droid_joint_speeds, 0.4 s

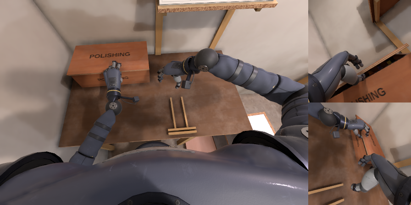R joints 42 51 -60 122 55 -60 9, 437 -110 177, 0 0 -100, 59 81 0, 70, tips 15 5 124, 24 89 125, 6 89 125, -10 40 66, -21 39 60. L joints -5 14 -27 101 -94 -28 103, 558 134 158, 87 -2 -50, -50 1 -87, 22, tips 15 -28 124, 24 -65 125, 6 -66 125, -10 -40 66, -22 -39 59. Torso joints 804. Base. Head -6 66. Camera 110 -6 692, 41 -4 -91, -10 -100 0

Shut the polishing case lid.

[0.00, 0.00, 0.00, 0.00, 0.00, 0.00, 0.00, 0.27, 0.000, 0.000, 0.000, 0.000, 0.000, 0.000, 0.000, 0.000, 0.000, 0.000, 0.000, 0.000, 0.000, 0.000, 0.000, 0.03, 0.05, -0.09, -0.15, -0.19, -0.10, 0.26, 0.80, 0.000, 0.000, 0.000, 0.000, 0.000, 0.000, 0.000, 0.000, 0.000, 0.000, 0.000, 0.000, 0.000, 0.000, 0.000, 0.000, 0.000, 0.000, 0.000, 0.00, 0.00]
